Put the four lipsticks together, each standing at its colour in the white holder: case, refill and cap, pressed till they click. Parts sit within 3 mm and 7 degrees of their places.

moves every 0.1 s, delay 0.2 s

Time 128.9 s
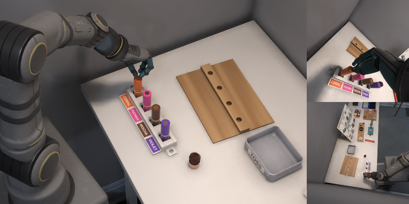C553 R494750461500600500597500522000t513534605i520546606m506545606e447656394

R501504499t500507497i499496498m499497498
R501506499t500503499i499498499m500498499
R500508500
R500510500
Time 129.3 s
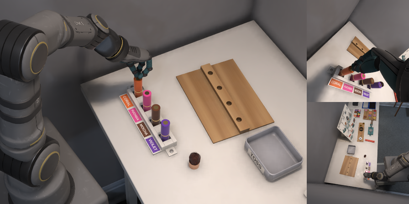C553 R495751461500600500597500522000t512536605i519541605m505543605e447656394

R500511500
R501511500t501503499
R501512499t501504498
R501513499t501505498
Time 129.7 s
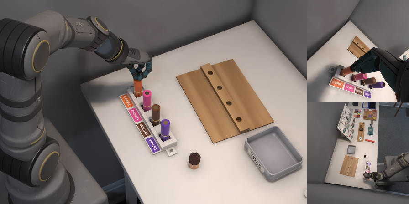C553 R494753462500600501597499522000t512535605i519541605m506542605e448657396

R501514499t501506498i500499500
Rt502509497i500498499m499497498
Rt502510497
hold
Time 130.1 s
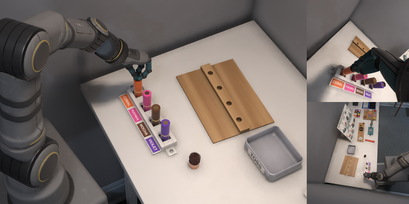C553 R494753462500600501597499523000t511535605i520541605m506542605e448657396

Rt502513496i499496498m500495498
R503513499
hold
Rt502509497i499497499m499496499
hold
R503512499t502508497
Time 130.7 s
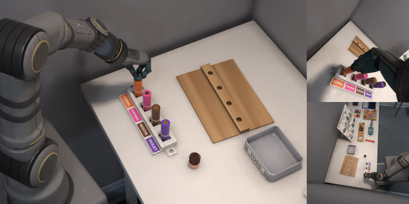C553 R494753462500600501597500523000t512537605i520541605m506542605e448657396

R502506499i499497499m500497499
R502498498
R502491499499500500500
R501482498
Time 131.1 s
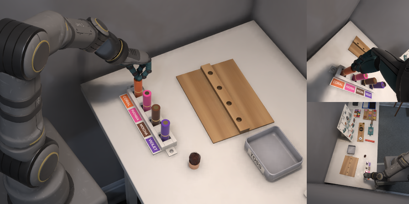C553 R494753462500600501597500522000t512537604i521541605m505542605e448657396

R499468496t500499500i500504501m500504500
R496457492t500483501i501517502m501518501
R491451486t500472501i500526501m501523500
R487451481t500473500i500523500m500524500
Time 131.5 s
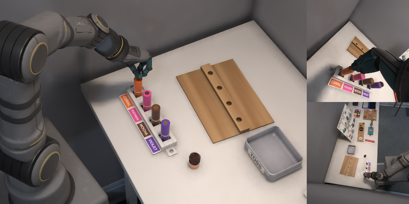C553 R494748461500600500597500523000t513536604i521543606m505544605e445656391

R485457478i499516498
R485465477
R488474480
R491482485
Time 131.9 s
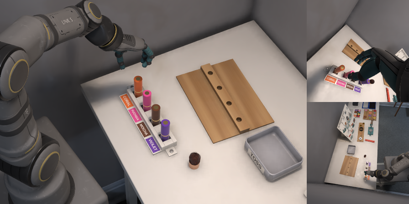C553 R491733456500600501597500523047t512510605i521568606m506569606e438655379

R495489491
hold
hold
hold
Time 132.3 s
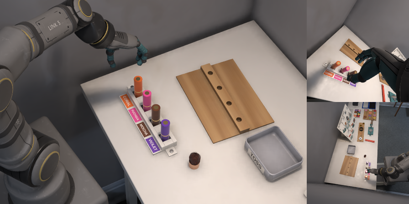C553 R488728451500600500597500523050t512508605i520570605m506571606e435656373

hold
hold
hold
hold
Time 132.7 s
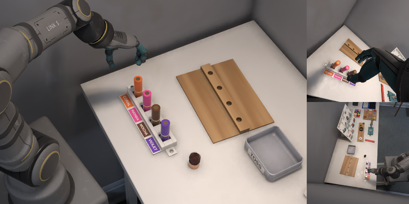C553 R487727451500600500597500523050t512508605i520570605m506571606e435656373

hold
hold
hold
hold
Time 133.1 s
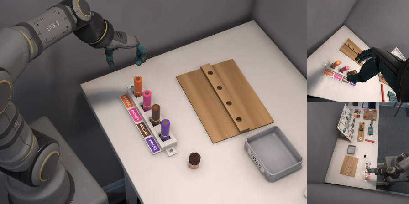C553 R487727451500600500597500523050t512508605i520570605m506571606e435656373

done
